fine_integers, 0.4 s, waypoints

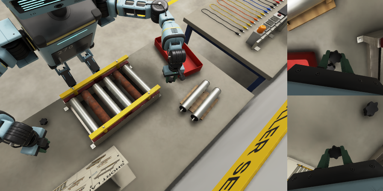R 489 -410 875, 0 0 -100, -66 75 0, 33. L 607 329 861, 1 0 -100, -50 -86 -1, 33. Base. Camera 920 -201 1716, -35 34 -87, 66 75 3
48870,-41043,87522,11005,-29402,63,3339,60692,32886,86074,-30279,8194,-86,3341,0,0,0

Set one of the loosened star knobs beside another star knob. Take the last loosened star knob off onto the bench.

47080,-44647,82308,6524,-30709,26,2340,60651,33325,81761,-30020,9027,-103,2339,-4,3,0
